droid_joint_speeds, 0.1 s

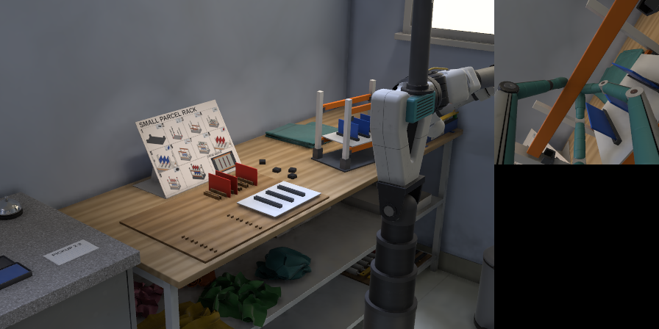R joints 76 117 -113 128 120 45 140, 441 -646 243, 96 -28 1, 1 -1 -100, 17, tips 0 -21 199, 6 10 197, -6 10 196. Torso joints 371. Base. Camera -753 1614 945, 60 -72 -36, -77 -64 0

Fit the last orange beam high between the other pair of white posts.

[0.00, -0.01, -0.01, 0.00, 0.00, 0.02, -0.01, 0.99, 0.000, 0.000, 0.000, 0.000, 0.000, 0.000, 0.000, 0.000, 0.000, 0.000, 0.000, 0.000, 0.00]
